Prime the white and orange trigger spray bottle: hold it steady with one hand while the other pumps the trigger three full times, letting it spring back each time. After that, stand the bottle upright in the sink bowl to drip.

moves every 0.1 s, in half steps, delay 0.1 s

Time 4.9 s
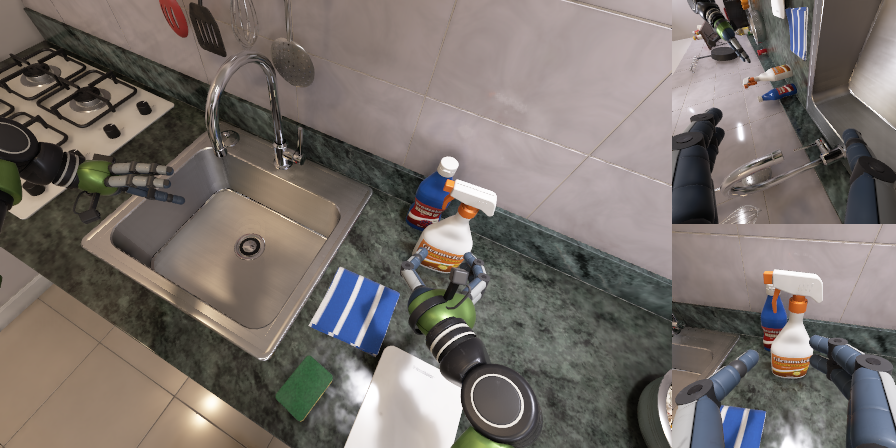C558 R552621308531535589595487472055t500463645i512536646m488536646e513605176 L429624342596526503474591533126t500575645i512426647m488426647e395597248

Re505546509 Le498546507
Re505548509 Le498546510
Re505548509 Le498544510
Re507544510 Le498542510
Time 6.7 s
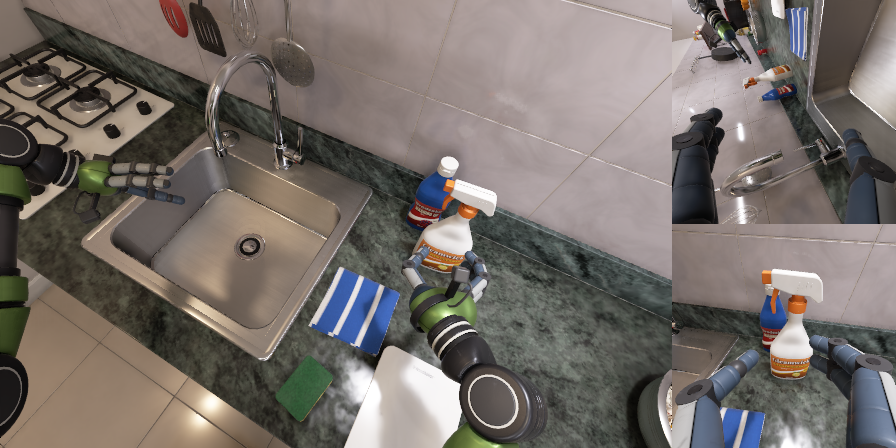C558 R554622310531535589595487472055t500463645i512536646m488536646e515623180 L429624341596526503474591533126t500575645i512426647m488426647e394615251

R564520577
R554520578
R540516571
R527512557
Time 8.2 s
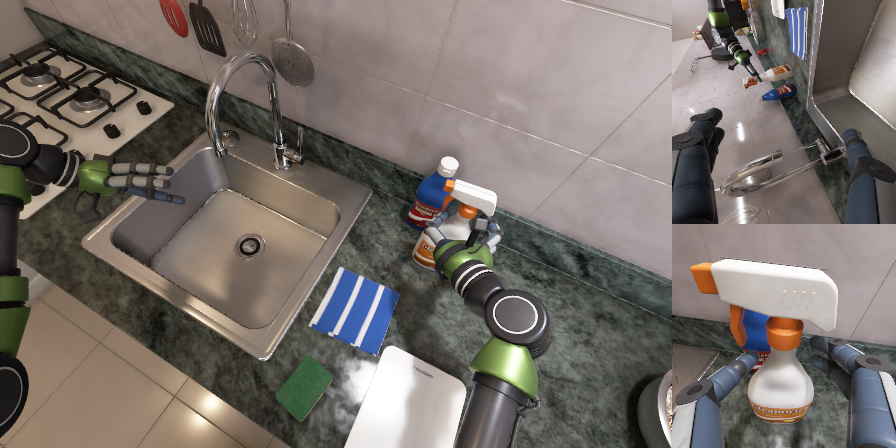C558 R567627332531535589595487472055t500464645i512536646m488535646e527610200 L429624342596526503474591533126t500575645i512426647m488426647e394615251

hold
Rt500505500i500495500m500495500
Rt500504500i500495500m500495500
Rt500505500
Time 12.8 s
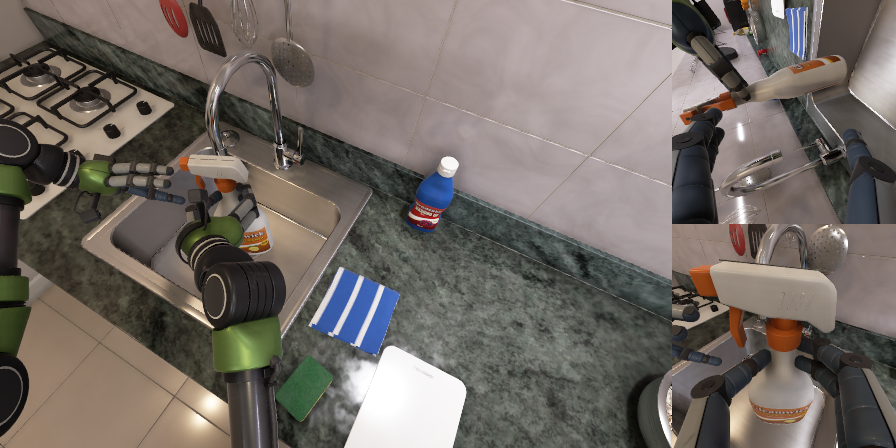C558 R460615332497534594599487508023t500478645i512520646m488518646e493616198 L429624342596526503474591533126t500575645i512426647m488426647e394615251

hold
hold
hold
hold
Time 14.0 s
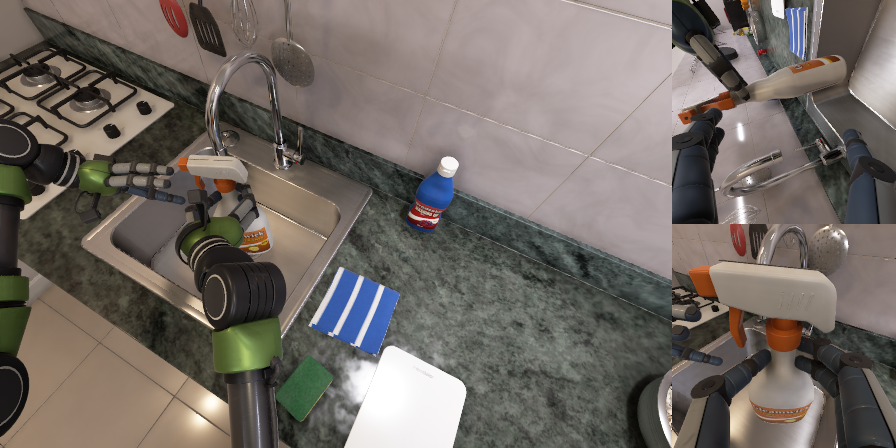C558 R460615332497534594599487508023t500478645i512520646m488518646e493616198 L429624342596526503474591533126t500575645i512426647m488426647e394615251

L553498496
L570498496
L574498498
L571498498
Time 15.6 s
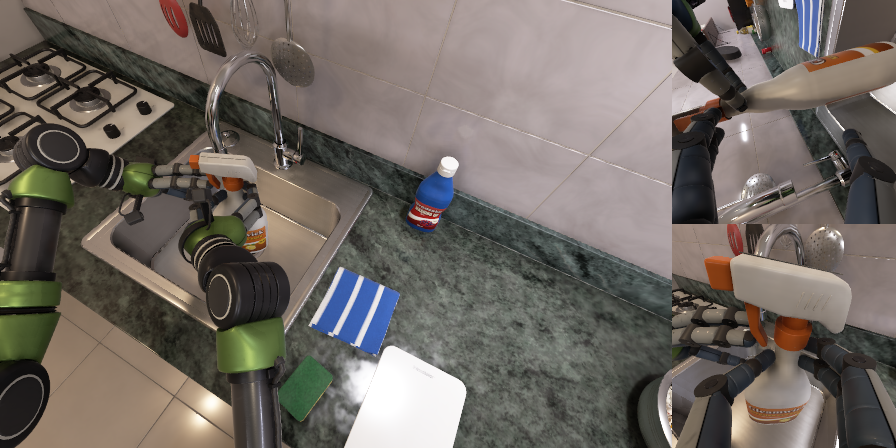C558 R461614332497534594599488507024t500482644i512525648m488521647e493616198 L446625342597523502478591534126t500575645i512426647m488426647e401616250

L452496495
L456498494i500503501
L472498496i500502501
Rt500520492i500481492m500481492 L494498497i500499499
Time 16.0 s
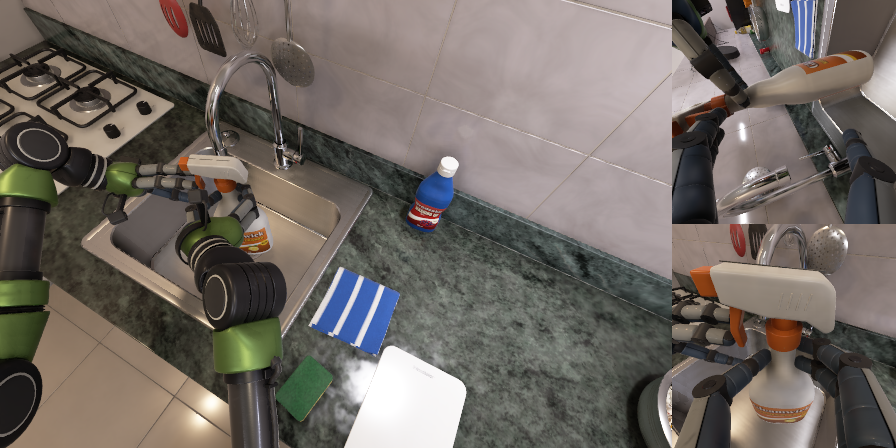C558 R460615332497534594599487508023t500477646i512519646m488517646e493616198 L439625342597525503476591533126t500575645i512430648m488426647e398616250

Rt500522491i500483493m500483493 L521496497i500497499
L543496496i500496498
L551496497
L548498497i500498499
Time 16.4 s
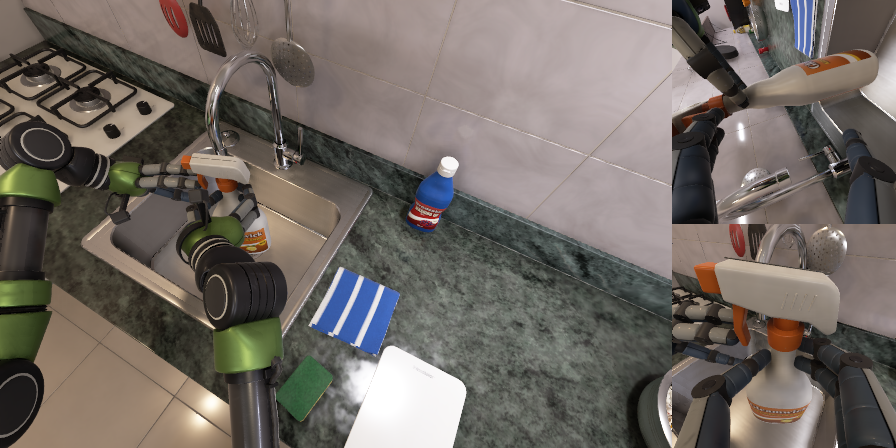C558 R461614332497534594599487508024t500478645i512520646m488518646e493616198 L442625342597525503475591533126t500575645i512427647m488426647e399616250

Rt500519493i500479492m500481492 L538496498i500498500
Ri500477491 L527496497
Rt500515495i500474490m500477491 L520496498
hold
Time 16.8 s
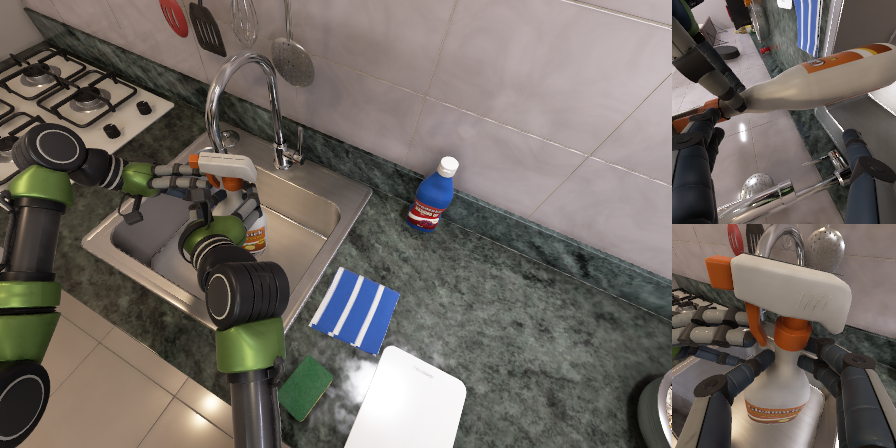C558 R461614332497534594599488507024t500482644i512525647m488521647e493616198 L447625342597524503477591534126t500575645i512424646m488426647e401616250

hold
Li500502501
Li500503501
L509494495
L493494495i500504501
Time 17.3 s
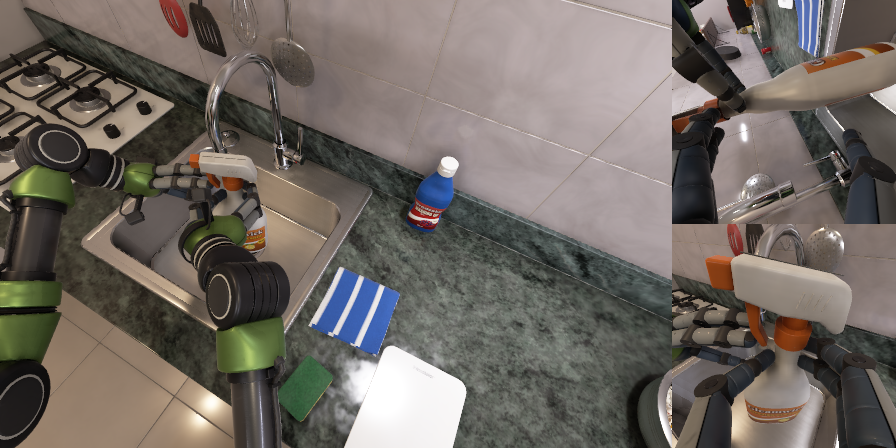C558 R461614332497534594599488507024t500482644i512525647m488521647e493616198 L447625342597523502477591534126t500575645i512424646m488426647e401616250

Ri500472489m500476490 L473496494
L458496495
L452496495
Ri500476490 L463496495
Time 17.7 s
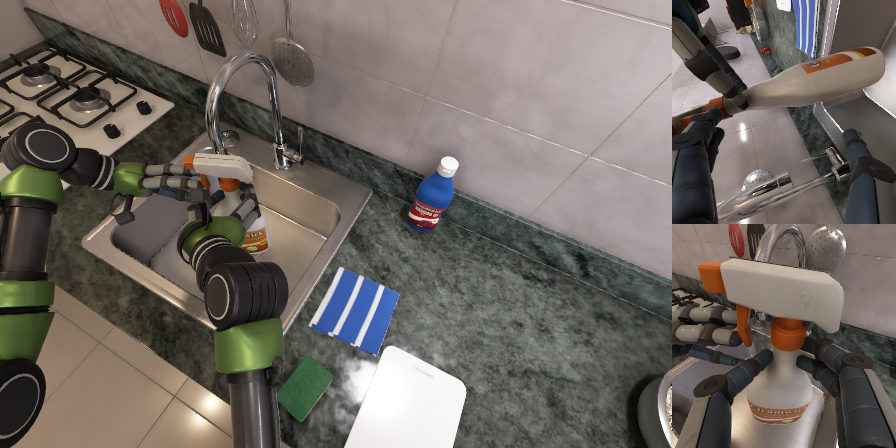C558 R461615332497534594599488507023t500480645i512521647m488519647e493616198 L442625342597524503476591534126t500575645i512427647m488426647e399616250

Rt500519492i500479491m500481491
Rt500523491i500483493m500484493 L510498496i500499500
L536498498
L548498497i500499500
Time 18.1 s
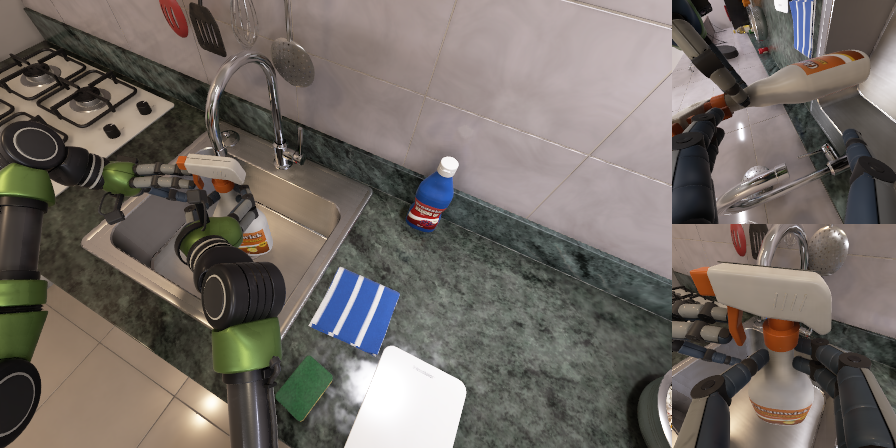C558 R460615332497534594599487508023t500477646i512518646m488516645e493616198 L439625342597525503475591533126t500575645i512427647m488426647e398616250

L551498497
Rt500519492i500479491m500482492 L544496498
L534496499
Rt500515494i500474489m500478491 L524496497
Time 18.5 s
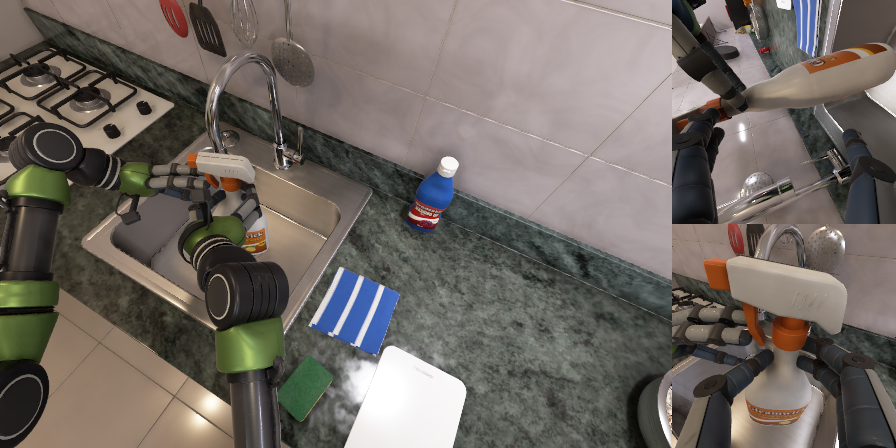C558 R461614332497534594599488507024t500481644i512524647m488520646e493616198 L446625342597524503476591534126t500575645i512424646m488426647e400616250

hold
Rt500513496i500472489 Li500504502
Li500505502
hold
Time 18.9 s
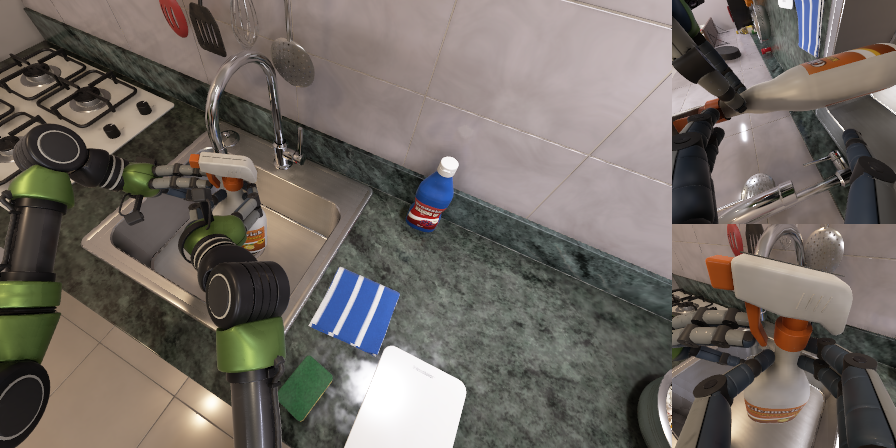C558 R461614332497534594599488507024t500482644i512525647m488521646e493616198 L447625342597523502477591534126t500575645i512424646m488426647e401616250

Li500505502
L503496497
L483496496i500504502
L461496495i500504502
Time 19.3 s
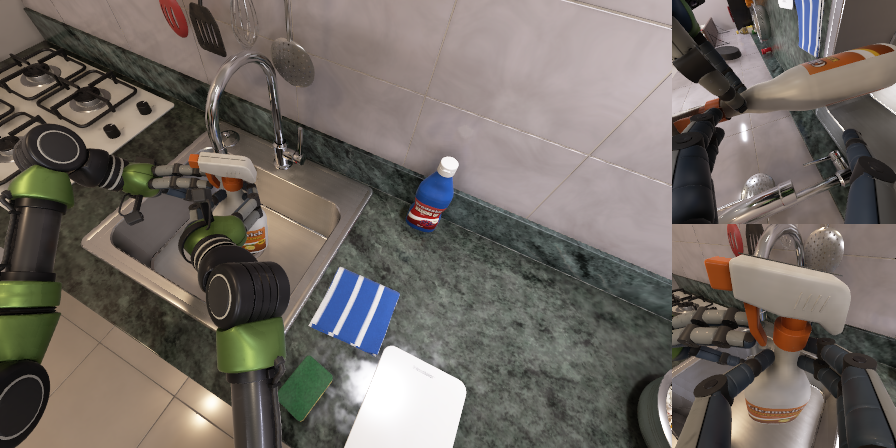C558 R461614332497534594599488507024t500481644i512524647m488520646e493616198 L446625342597523502477591534126t500575645i512427647m488426647e401616250

L441496494
Rt500516494i500475490 L427496494i500501501
Rt500519493i500478491m500481492 L420496495i500501500
Rt500523491i500483493m500484494 L430496494i500498499
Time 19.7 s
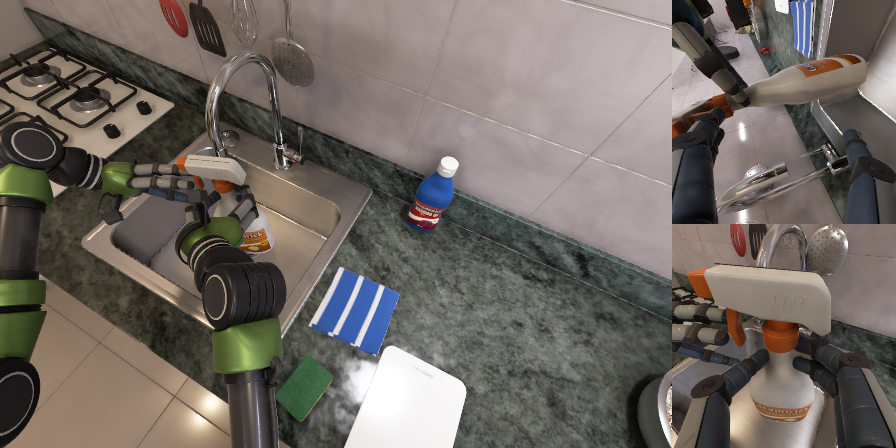C558 R460615332497534594599487508023t500476646i512517645m488515645e493616198 L436625342597525503476591533126t500575645i512429648m488426647e398616250

L455498495i500497498
hold
Li500498499
hold
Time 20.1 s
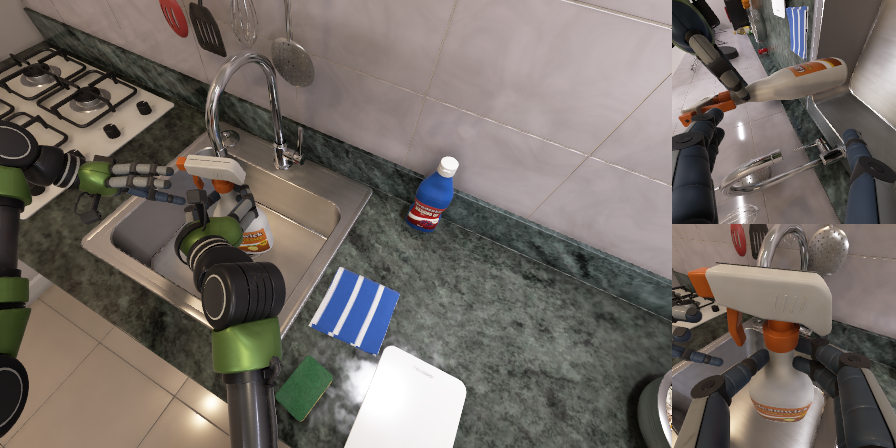C558 R460615332497534594599487508023t500476646i512517645m488516645e493616198 L429625342597526503475591533126t500575645i512427647m488426647e394615251

hold
hold
hold
L500496494
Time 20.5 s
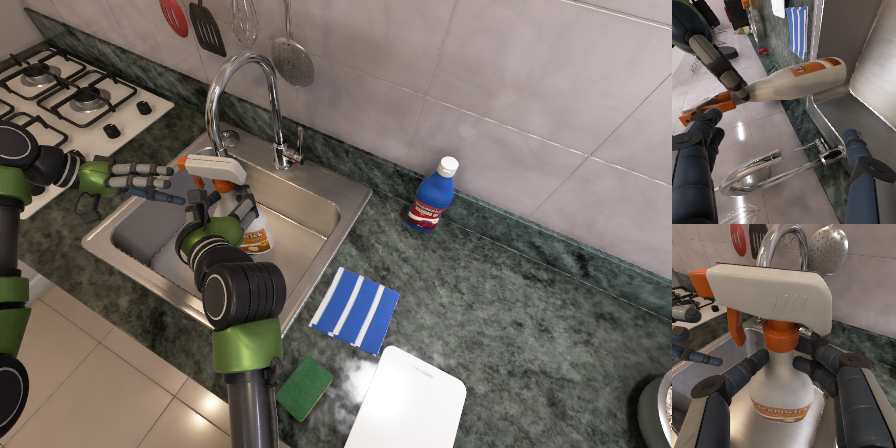C558 R460615332497534594599487508023t500476646i512517645m488516645e493616198 L429625342597526503475591533126t500575645i512426646m488426647e394615251

L500494494
hold
hold
hold
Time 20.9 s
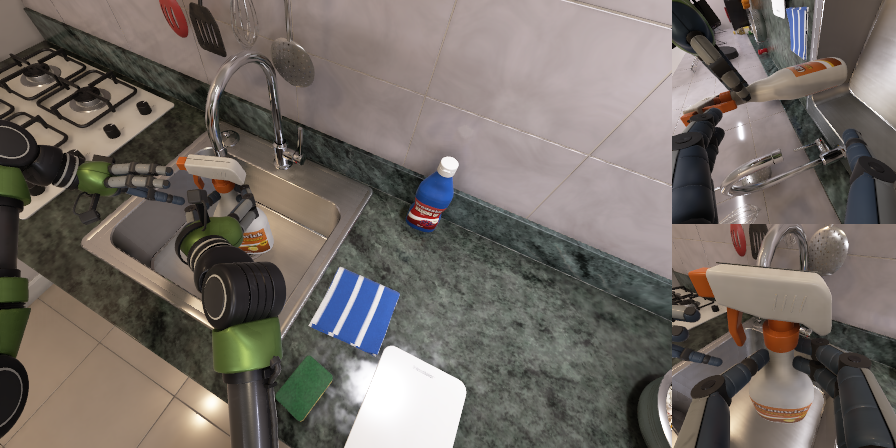C558 R460615332497534594599487508023t500476646i512517645m488516645e493616198 L429624341597526503475591533126t500575645i512426646m488426647e394615250

R500522494 L489498497
R500552494 L473498497
R500592494 L452498498
R502612496 L435496500
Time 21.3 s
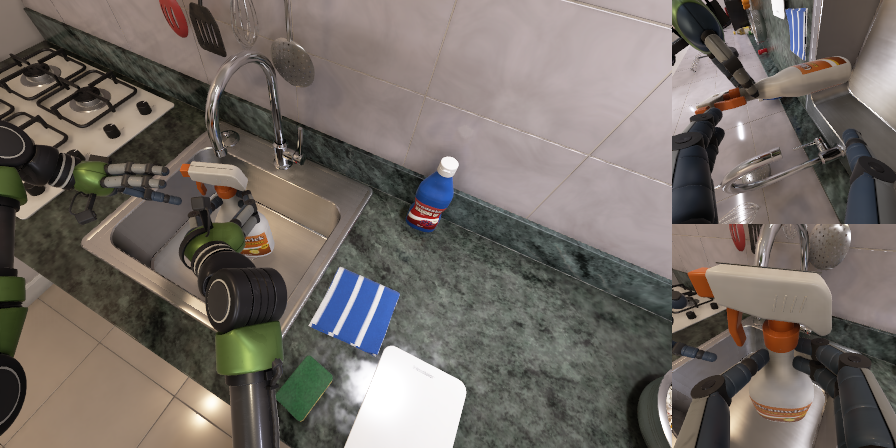C558 R460620332497534594599487508023t500476646i512517645m488516645e493616197 L426625341597526503475591533126t500575645i512426646m488426647e394615251

R502628496500500503500 L426496499
R502632496m500485494 L425496501
R502634493 L436498498
R502632493 L450498499
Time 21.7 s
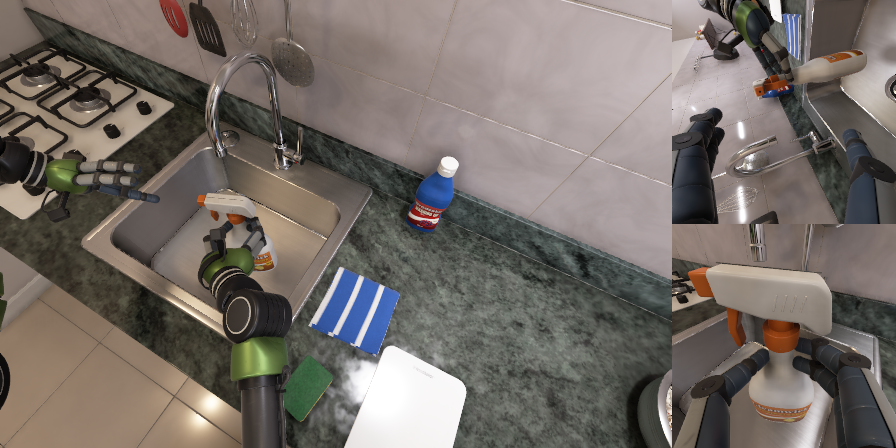C558 R460642332496535594599488508023t500476646i512517645m488516645e493617195 L414625342597526504475591533126t500575645i512426646m488426647e389613252

R502618493 L470496497
R503600494499500501500
R503572494 L496496496
R503552494
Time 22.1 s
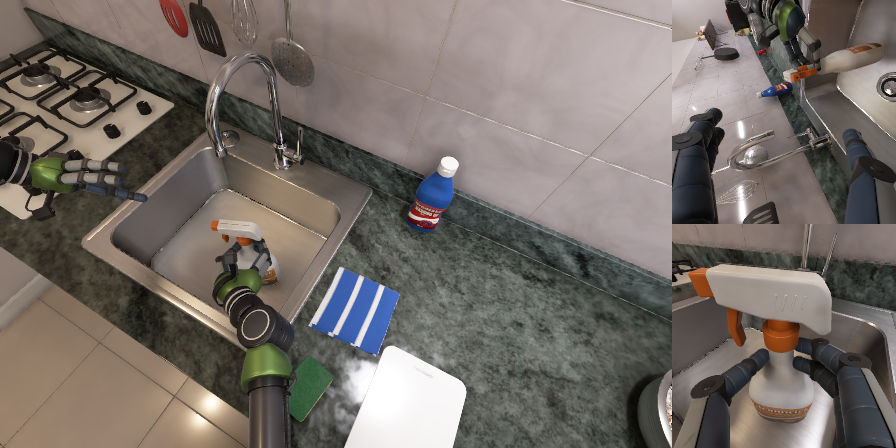C558 R460663332496535594599489508023t500476646i512517645m488516645e493615198 L409624342597526503475591533126t500575645i512426646m488426647e386612254

R500532494
R499518496
hold
hold
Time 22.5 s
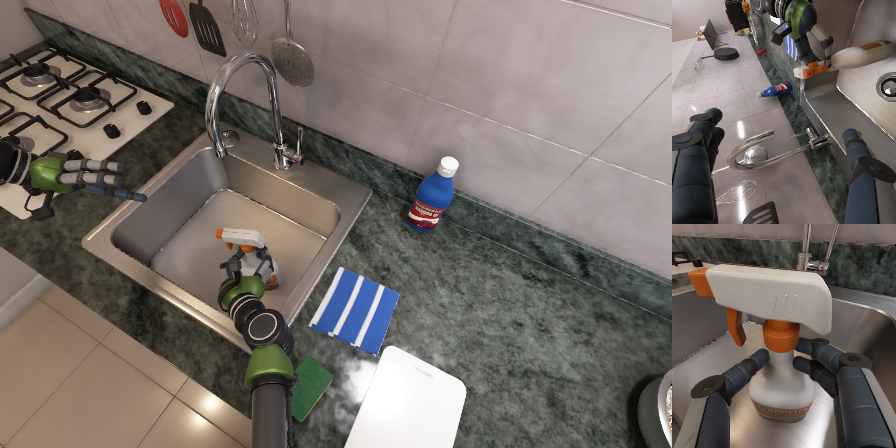C558 R460669332496535594599489508023t500476646i512518645m488516645e492613202 L408624342597526503475591533126t500575645i512426646m488426647e386612254

R500498494
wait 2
R500500497t500512496i500491497m500493498
Rt500499500i500499500m500499500
Rt500498500i500501500m500501500
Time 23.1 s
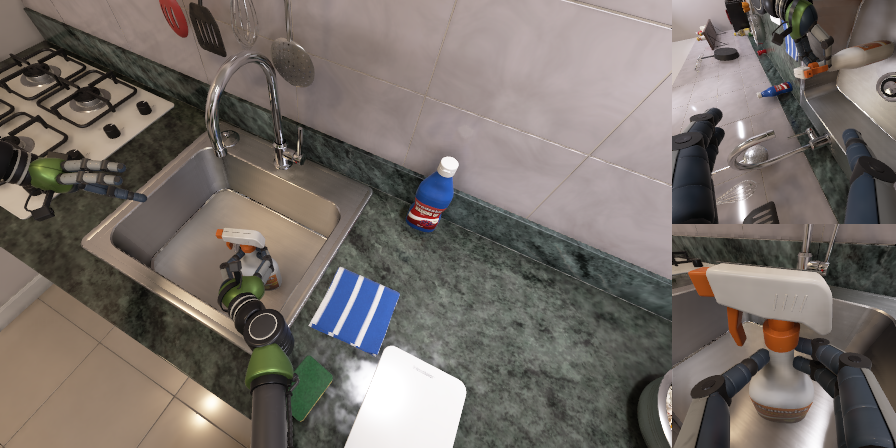C558 R460669332496535594599489508024t500476646i512518645m488516645e492613202 L409624342597526503475591533126t500575645i512426646m488426647e386612254

Rt500497500i500502500m500502500
Rt500497500i500503500m500503500
Rt500493500i500508500m500510500
Rt500486500i500519500m500521500
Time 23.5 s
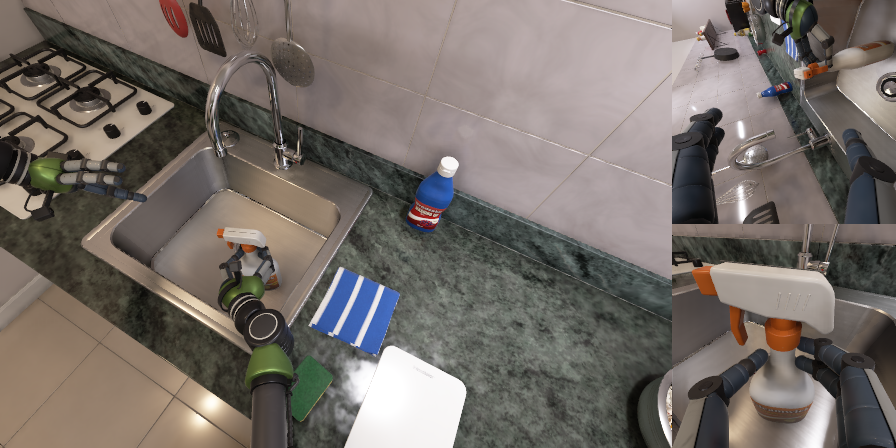C558 R460670332496535594599489508030t500473646i512522646m488520646e492613203 L409624342597526504475591533126t500575645i512426646m488426647e386612254

Rt500479500i500526500m500529500
Rt500477499i500526500m500527500
Rt500484499i500517500
Rm500508500
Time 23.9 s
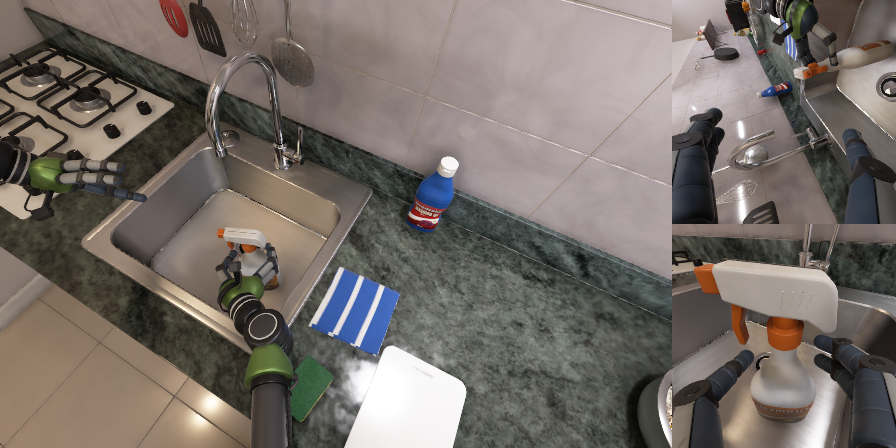C558 R460670332496535594599489508074t500454646i512544647m488545647e492613203 L408624342597526504475591533126t500575645i512426646m488426647e386612254

hold
hold
hold
R502496490
R503494476
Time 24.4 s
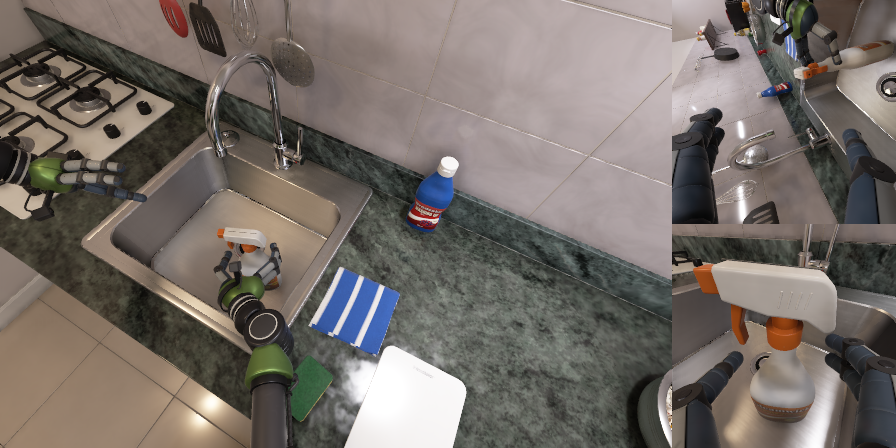C558 R460670332496535594599489508090t500446645i512553647m488553646e492613202 L408624342597526503475591533126t500575645i512426646m488426647e386612254

R504488456
R502480434
R504468412
R505454393
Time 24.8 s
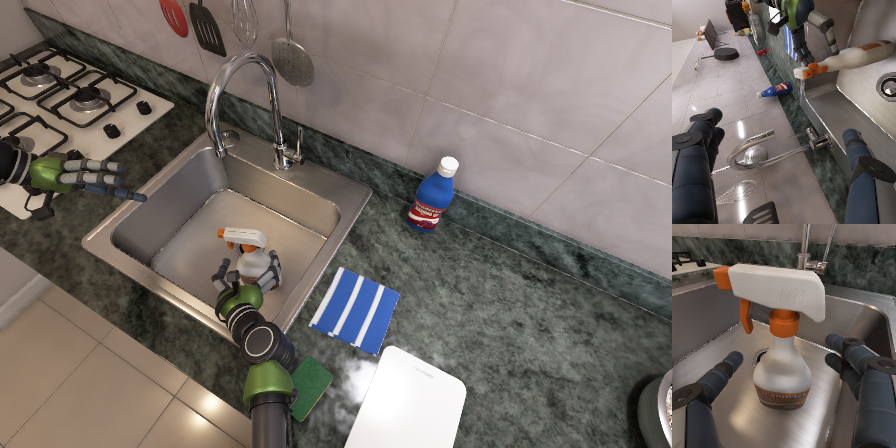C558 R460668324496536593599489508090t500446645i512553647m488553646e493618194 L409624342597526503475591533126t500575645i512426646m488426647e386612254

R505448390
R505450401
R504462429
R502478460
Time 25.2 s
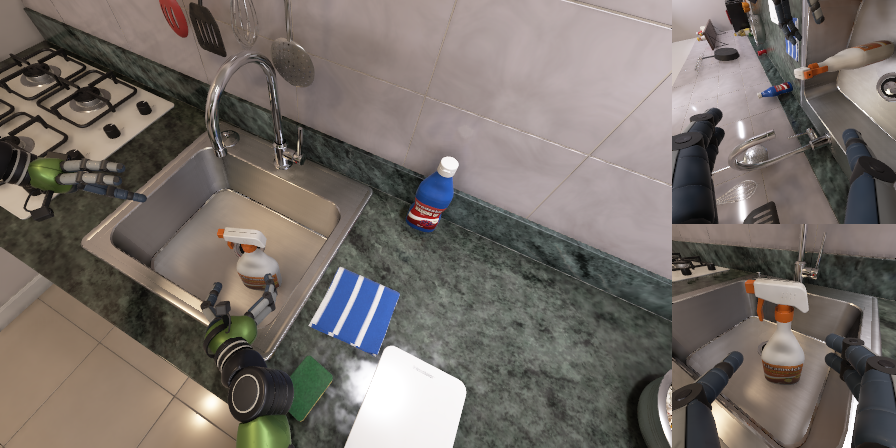C558 R461660307496536593599489508090t500446645i512553647m488553646e496626174 L409624342597526503475591533126t500575645i512426646m488426647e386612254

R501490483
hold
hold
hold
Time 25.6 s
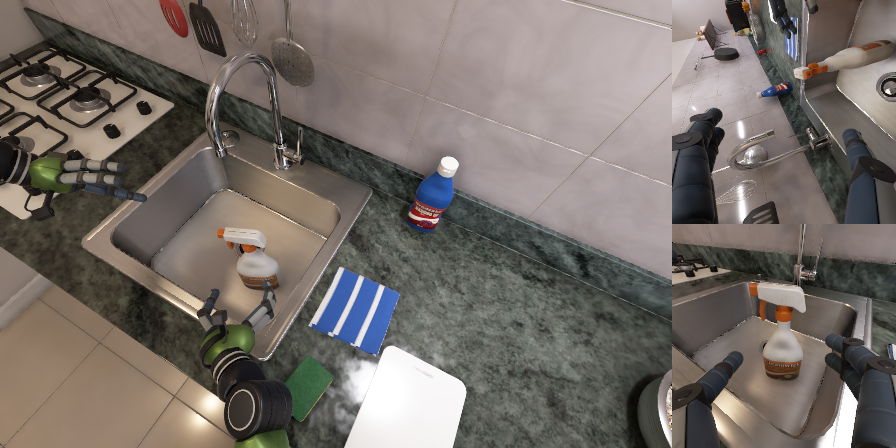C558 R461658304496535593599489508090t500446645i512553647m488553646e497627169 L409624342597526503475591533126t500575645i512426646m488426647e386612254

hold
hold
hold
hold
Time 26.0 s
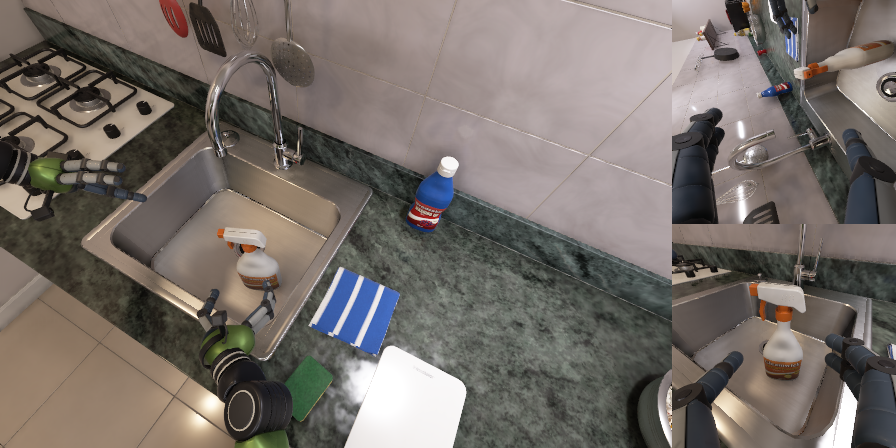C558 R461658304496535594599489508090t500446645i512553647m488553646e497627169 L409624342597526503475591533126t500575645i512426646m488426647e386612254

hold
hold
hold
hold
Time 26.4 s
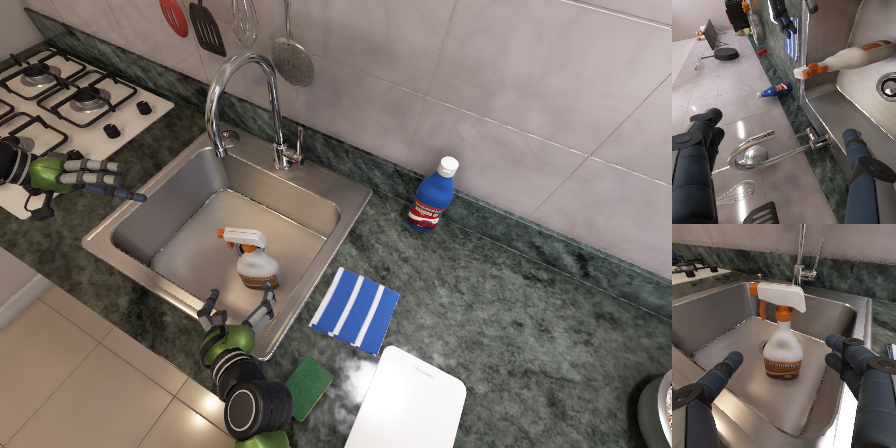C558 R461658304496535594599489508090t500446645i512553647m488553646e497627169 L409624342597526503475591533126t500575645i512426646m488426647e386612254

done
